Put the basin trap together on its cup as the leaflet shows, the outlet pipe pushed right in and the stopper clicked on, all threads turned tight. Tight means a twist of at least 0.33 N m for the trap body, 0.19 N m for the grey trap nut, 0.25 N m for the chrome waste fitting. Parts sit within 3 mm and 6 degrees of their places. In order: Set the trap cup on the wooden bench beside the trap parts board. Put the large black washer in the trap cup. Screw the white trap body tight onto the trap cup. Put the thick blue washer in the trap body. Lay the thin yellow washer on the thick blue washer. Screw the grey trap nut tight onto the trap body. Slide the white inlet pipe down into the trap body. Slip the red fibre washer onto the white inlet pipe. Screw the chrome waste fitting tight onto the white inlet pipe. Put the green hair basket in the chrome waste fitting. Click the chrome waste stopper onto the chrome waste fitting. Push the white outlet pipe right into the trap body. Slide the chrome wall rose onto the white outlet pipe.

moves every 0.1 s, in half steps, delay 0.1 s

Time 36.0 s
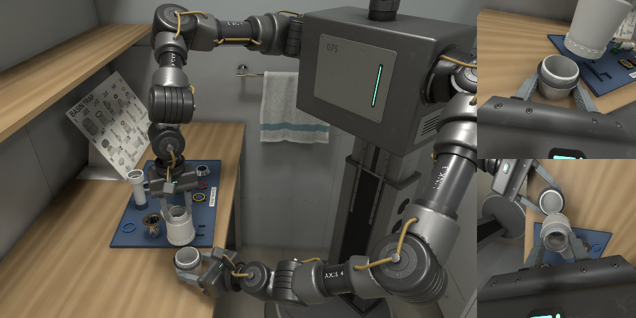C532 R459647420500600500406500466046e459548475 L464678406419532549552500586065e569620353

R520506447
R522508445
R518508457
R511508472
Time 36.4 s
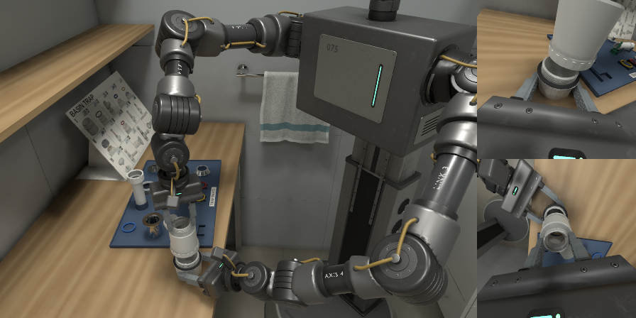C532 R463648409501600500406501466046e464550466 L464678406419532549552500586065e569620353

R505508485
R501508494
R500508498
R502508500
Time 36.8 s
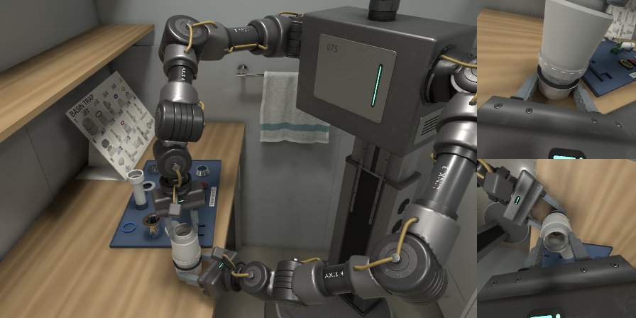C532 R464650406501600500406500466046e466552462 L464678406419533549552500586065e569620353

R502506500
R500504500
R500502500
hold
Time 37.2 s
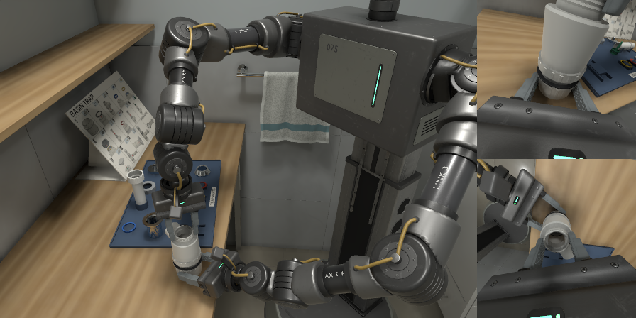C532 R464651406501600500406500466046e466553462 L464678406419532549552500586065e569620353

hold
R500498500500516500500
R500498500500536500500
R500500500500570500500
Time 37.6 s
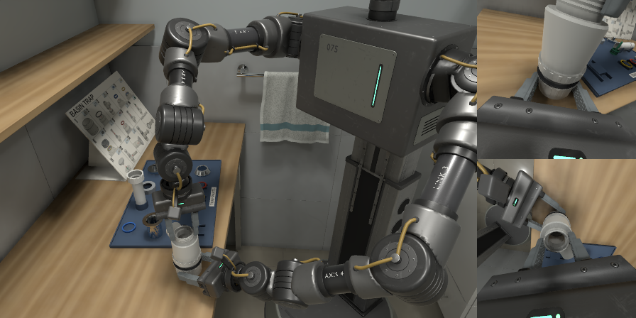C532 R464651406501600500405501469046e466553462 L464678406419532549552500586065e569620353

R500500502500600500500
R500500502500616500500
R500500502500618500500
R500500500502618500500e500506498
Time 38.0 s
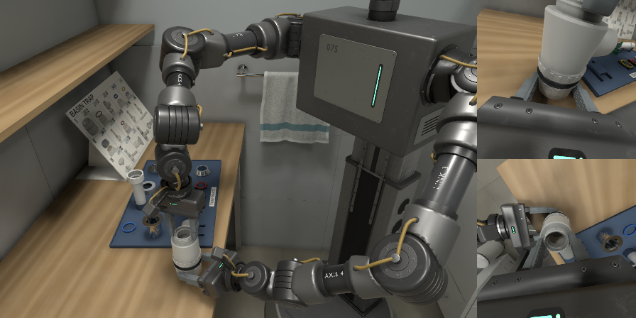C532 R464651407501600500408501540046e465558463 L464678406419533549552500586065e569620353

R500500500502618500500e501494496
R500500500502618500500e503496496
R500500500502618500500e500502498
R500500502502618500500e500500498
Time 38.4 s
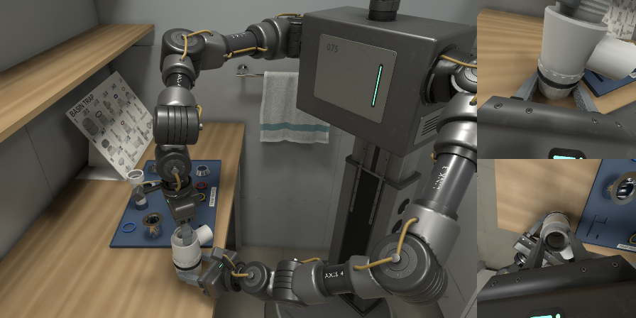C532 R464651406500600500468500595046e465559463 L464678406419532549552500586065e569620353

R500500502500620500500e500500502
R500500502500618500500e500500502
R502500500502618500500e503504496
R500500500502618500500e505500495
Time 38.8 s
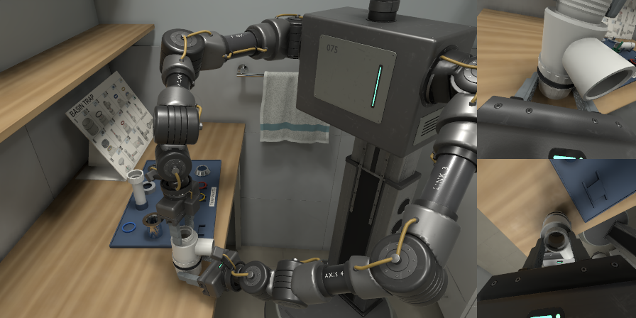C532 R464652407500600499549500587046e464559464 L464678406419533549552500586065e569620353

R500500500502620500500e501498496
R500500502500618500500e500502502
R500500502500618500500e498500502
R500500500500618500500e498496500
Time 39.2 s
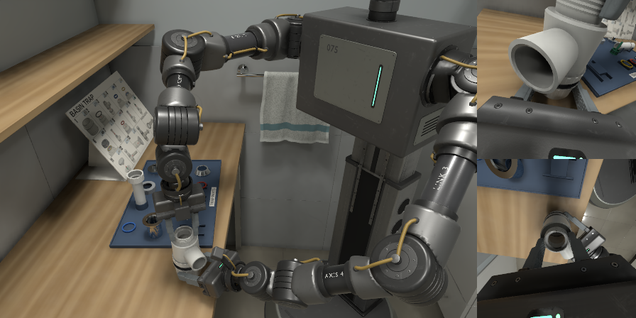C532 R464652406500600500595500531046e464560463 L464678406419532549552500586065e569620353

R500500500500620500500e498500500
R500500500500618500500e500502500
R500500500500614500500e500504500
R500500500500588500500
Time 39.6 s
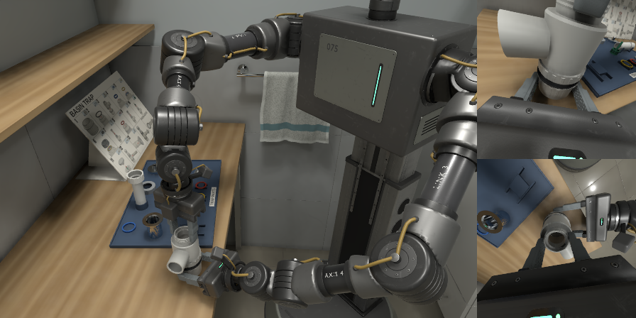C532 R464652406500600500582500442046e465560463 L464678406419533549552500586065e569619353

R500498500500558500500
R500498500500528500500
hold
hold
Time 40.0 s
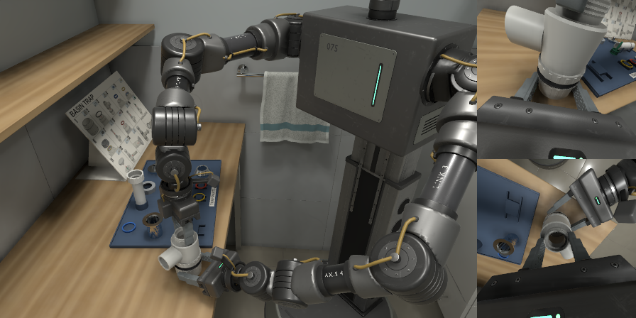C532 R464652406500600500556500417046e464562463 L464678406419533549552500586065e569619354

R500500500500500500510
hold
hold
hold
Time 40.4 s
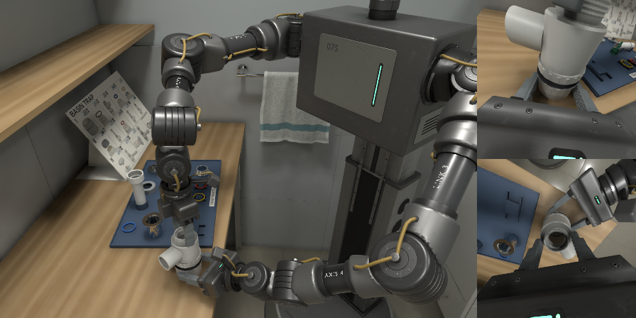C532 R464652406500600500555500417056e464562463 L464678406419532549552500586065e569619354

R502500500500496500500
R502500500500478500500
R500498500498454500500
R500498500498420500500e504480499
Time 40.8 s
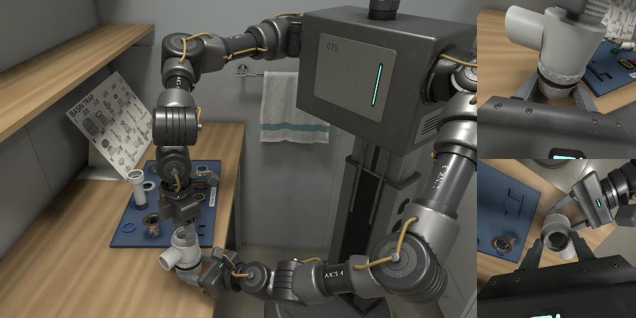C532 R464652406500600500563500423056e465561463 L464678406419532549552500586065e569619354

R500500502500392500500 Le497498495
R502500500500378500500
R500498500500374500500
R500500502500374500500e512470488
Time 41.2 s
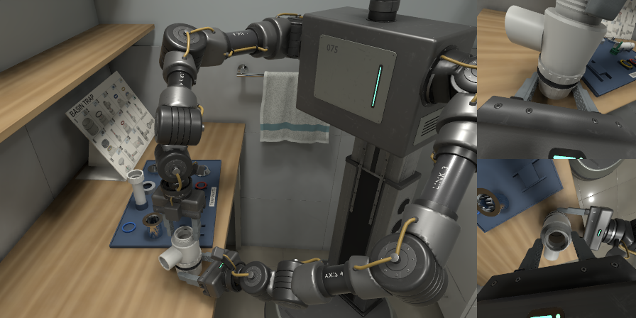C532 R464652406500600500597500476056e465556462 L464678406419532549552500586065e569619353

R498498500500374500500
R500498500500374500500
R502500500500374500500e502490500
R500500500498372500500e500500500
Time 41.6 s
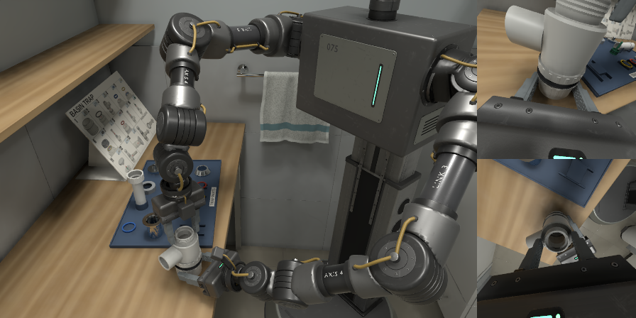C532 R464652407500600500573500568056e468551460 L464678406419532549552500586065e569619353

R500500500498372500500e498504502
R498500500500374500500e500500500
R502500500500374500500e500500500
R500500500500374500500e500500500
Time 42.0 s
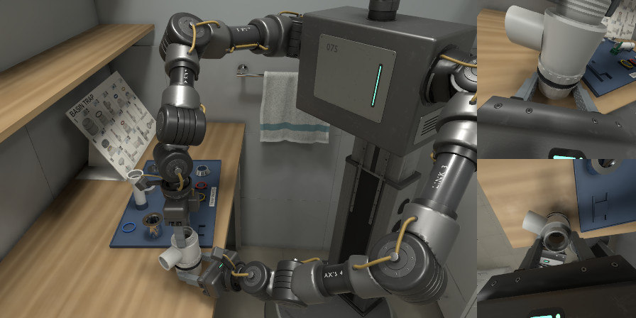C532 R464652406500600500492500600056e468551461 L464678406419532549552500586065e569619353

R500498500500374500500e500500500
R500500500500376500500e500496502
R502500500498374500500e500500500
R500500500498372500500e500500500
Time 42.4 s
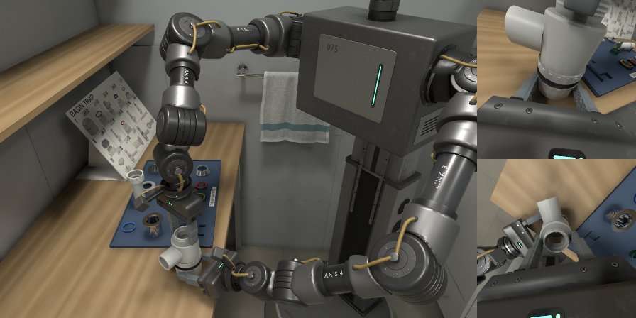C532 R464652407500600500418500557056e468550460 L464678406419532549552500586065e569619353

R500500500500374500500e500496502
R500500500500374500500e500500500
R500498500500378500500e497500504
R500500500500402500500
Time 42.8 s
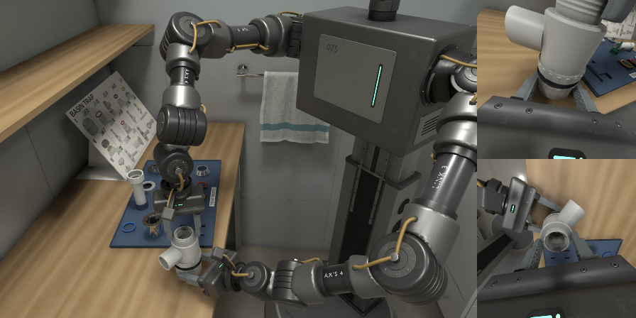C532 R464652406500600500404500472056e468550460 L464678406419532549552500586065e569619353

R500500500500430500500e500500500
R500500500500462500500
R500500502
hold
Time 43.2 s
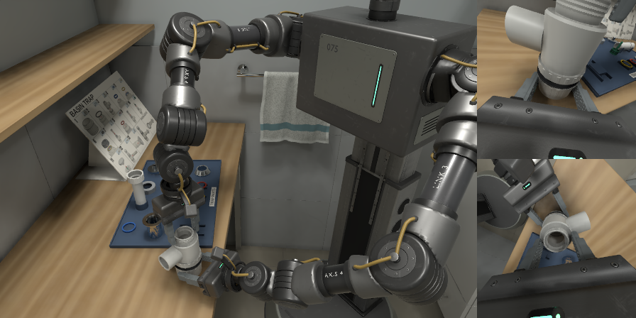C532 R464652406500600500424500435056e468550460 L464678406419532549552500586065e569619353

hold
hold
R500500500500500500460
R500500500500500500460
R500500500500500500460
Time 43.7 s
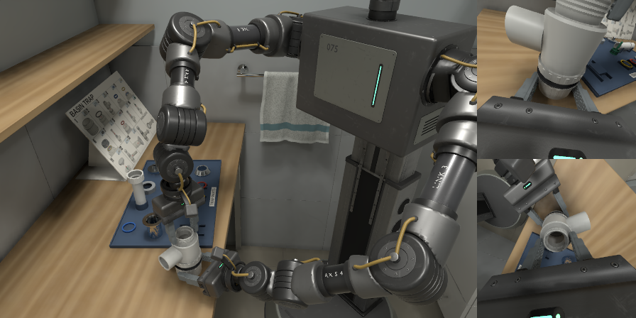C532 R464652407500600500424500435051e468550460 L464678406419532549552500586065e569619353

R500500500500500500490
R500500500500510500490
R500500500500530500490
R500500500500560500500
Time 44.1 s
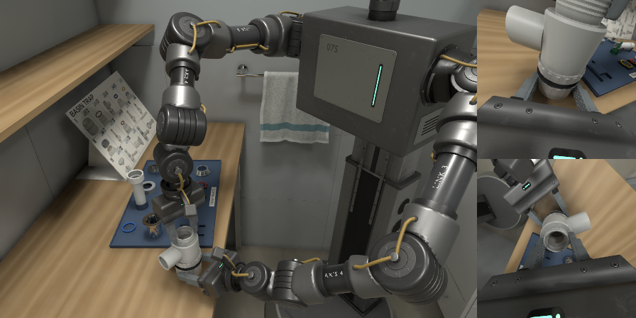C532 R464652407500600500421500438046e468550460 L464678406419532549552500586065e569619353

R500500500500590500500
R500500500500608500500
R500500500500618500500
R500500500500620500500
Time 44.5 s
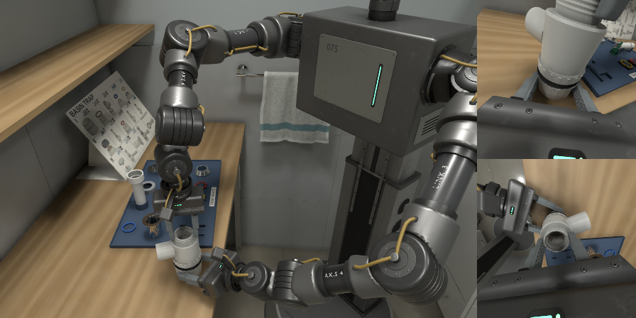C532 R464652406500600500400500498046e466555462 L464678406419532549552500586065e569619353

R500500500500620502500
R500500500500618502500e495518505
R500500500500616500500e498502502
R500500500500616500500e502500500
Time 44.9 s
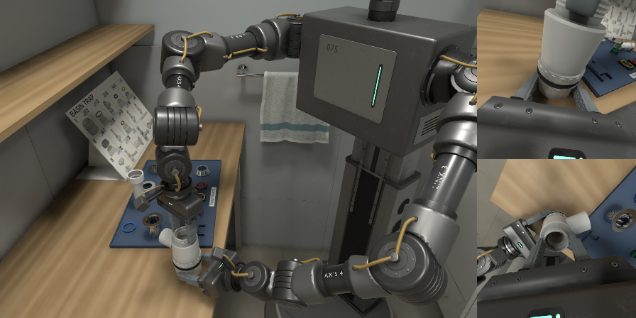C532 R464652406500600500432500573046e465560463 L464678406419532549551500586065e569619353

R500500500500620500500e500494500
R500500500500618500500
R500500500500618500500e498500502
R500500500500618500500e500494500
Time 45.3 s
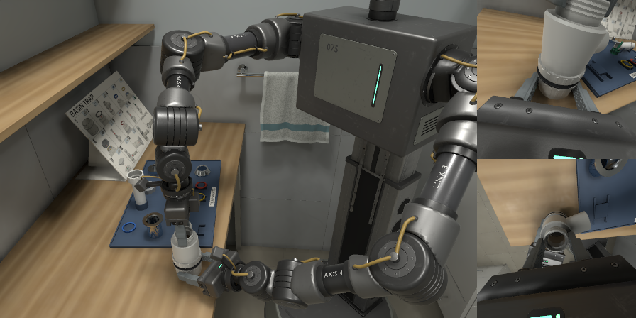C532 R464652406501600500498500600046e464560463 L464678406419533549552500586065e568619353

R500500500500618500500e500496500
R500500500502618500500e498500498
R500500502500620500500e500500502
R500500502500618500500e500502502
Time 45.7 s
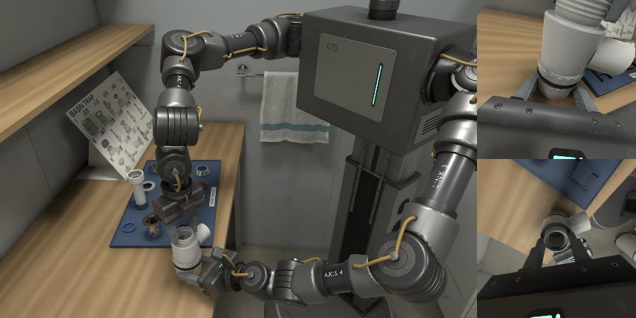C532 R464652406500600500580500560046e465560463 L464678406419532549552500586065e569619353

R500500500500618500500e500502500 Le500498500
R500500500500618500500e502498498
R500502502502618500500e503500496
R500500500500618498500e498504502
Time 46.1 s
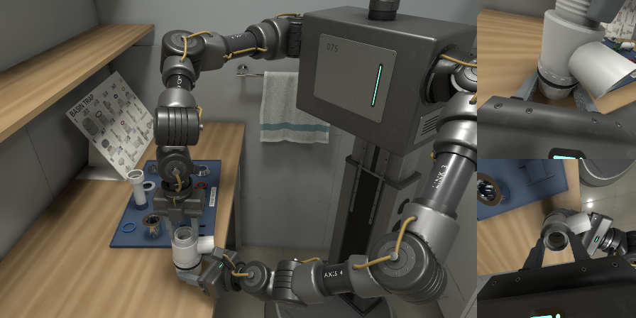C532 R464652406500600499600500491046e464560463 L464678406419532549552500586065e569619353

R500500502500618500500e498506502
R500500500500604500500 Le500498500
R500500502500580498500e499512504
R502502502500548498500
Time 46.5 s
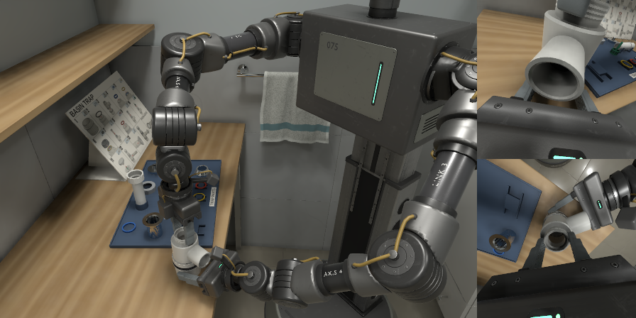C532 R464652406500600500557500418047e464561463 L464678406419532549552500586065e568618354

R500500500500522500500
hold
hold
R500500500500500500510
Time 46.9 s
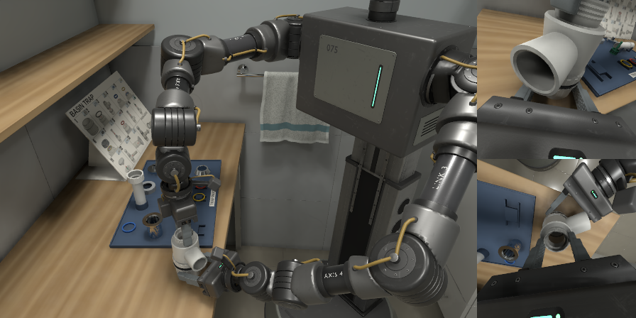C532 R464652406500600500544500410046e464563464 L464678406419532549552500585065e568619353

R500500500500500500509
hold
hold
R500500500500494500500
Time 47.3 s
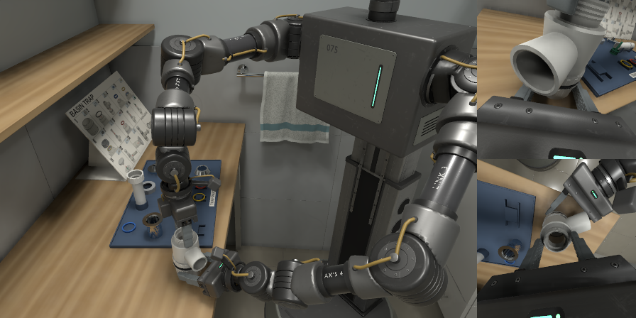C532 R464652406500600500544499410055e464563464 L464678406419532549552500586065e569619353

R500498500500470500500
R500498500500442500500
R502500500500410500500
R502500500500386500500e508468491
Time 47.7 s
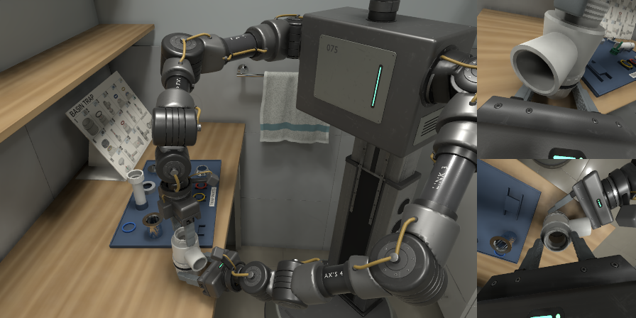C532 R464652407500600500567499426055e464562464 L464678406419532549552500586065e569619353

R500498500500376500500
R500498500500374500500
R500500500500374500500
R500500500500374500500e512468490
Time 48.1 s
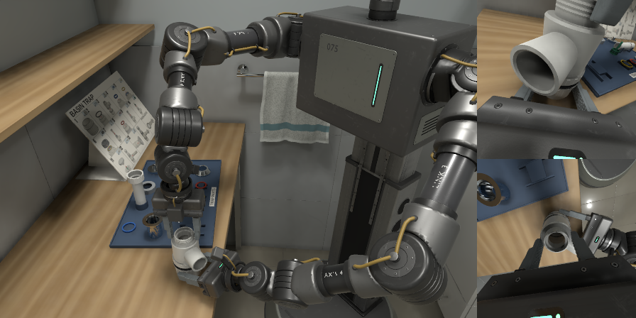C532 R464652407501600500600499503055e466556462 L464678406419532549552500586065e568619353

R500500500500374500500
R500498500498374500500e505486497
R502500500498372500500e500494502
R500500502498374500500e498504502
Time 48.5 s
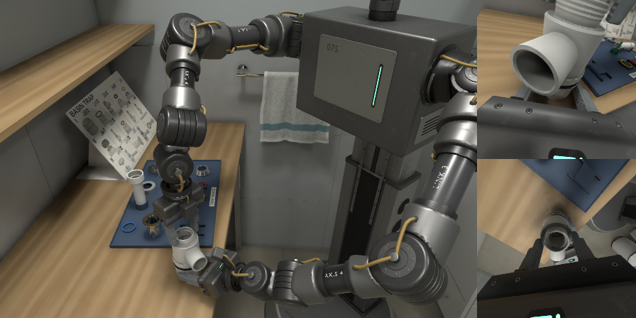C532 R464652406501600500560500580055e468551460 L464678406419532549552500586065e569619353

R500500500500374500500e500502500
R500500500500374500500e500500500
R500500500500376502500e500500500
R500498500500374502500e500500500
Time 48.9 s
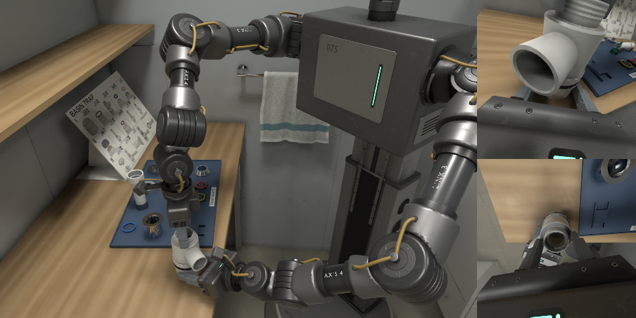C532 R464652407501600500476500597055e468551460 L464678406419532549552500586065e569619353

R500500500500374500500e500500500
R500498500500374500500e500500500
R500500500500374500500e500500500
R500500500500372500500e500500500
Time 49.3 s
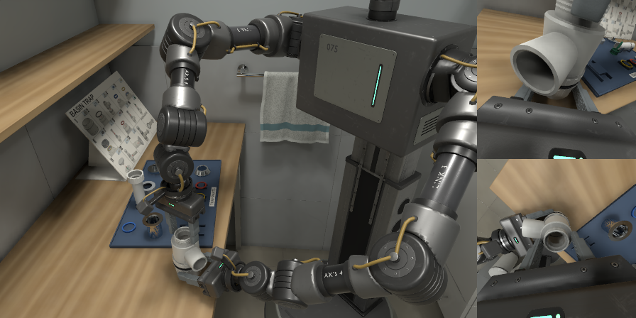C532 R464652406500600500415500553055e468551460 L464678406419532549552500586065e569619353

R500500500500374500500e497500504
R500498500500376500500e500498500
R500500500500394498500
R500500500500418500500e500500500
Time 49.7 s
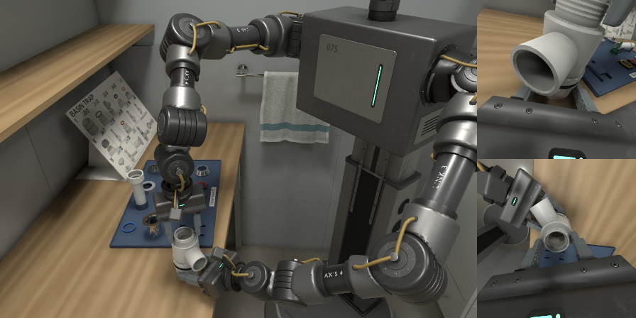C532 R464652407500600500409500459055e468551460 L464678406419532549552500586065e569619353

R500500500500454500500
R500500502500482500500
hold
hold
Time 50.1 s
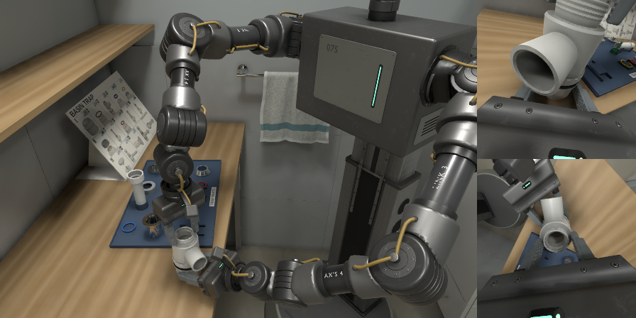C532 R464652406500600500425500434055e468551460 L464678406419532549552500586065e569619353

hold
R502500500500500500460
R500500500500500500460
R500500500500500500460
R500500500500500500460
R500500500500500500490
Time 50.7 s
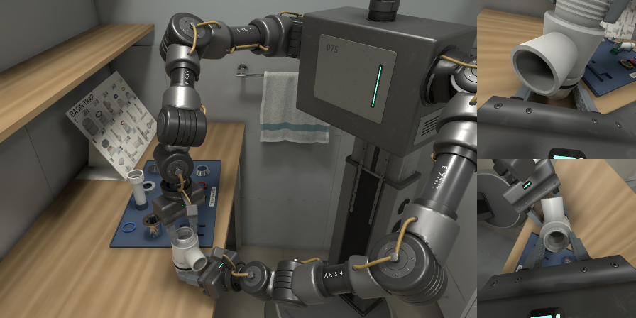C532 R464652407500600500425500434047e468551460 L464678406419532549552500586065e569619353

R500500500500500500490
R500500500500510500490
R500500500500530500500
R500500500500560500500
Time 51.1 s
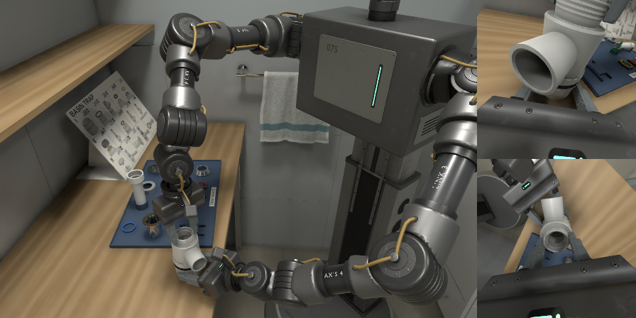C532 R464652406500600500422500438046e468551460 L464678406419532549552500586065e569619353

R500500500500590500500
R500500500500610500500
R500500500498618500500
R500500500498618500500
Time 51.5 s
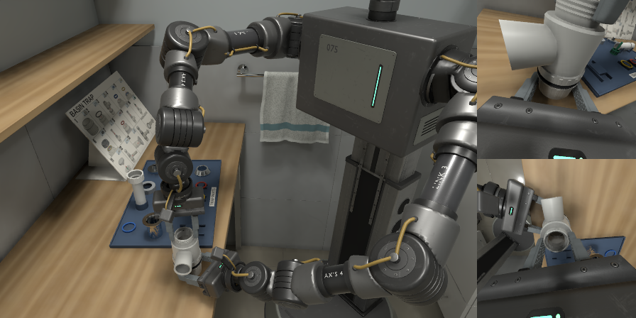C532 R464652406500600500400500498046e466555461 L464678406419532549552500586065e569619353

R500500500500618500500
R500500500500618500500e497516504
R500500500500620500500e500504502
R500500500500618500500e498502502
